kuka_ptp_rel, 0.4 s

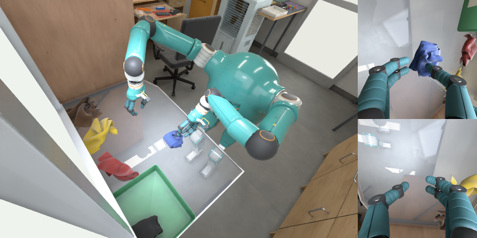R joints 134 76 -96 100 110 -86 43, 521 -242 949, -1 -1 -100, 99 10 -1, 34, tips 0 -26 145, 12 25 146, -12 25 146. L joints 125 37 -86 130 -118 90 114, 417 -34 879, 55 -10 -83, 82 -14 56, 33, tips 0 26 145, 12 -24 147, -12 -24 146. Torso joints 375. Base. Camera 814 227 1574, -50 -38 -78, -71 69 12

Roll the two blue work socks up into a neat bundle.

R: GRIP(33.7)
L: PTP_REL {A1 0.03, A2 -0.52, A3 0.21, A4 1.09, A5 0.13, A6 0.90, A7 1.34}
L: GRIP(32.6)
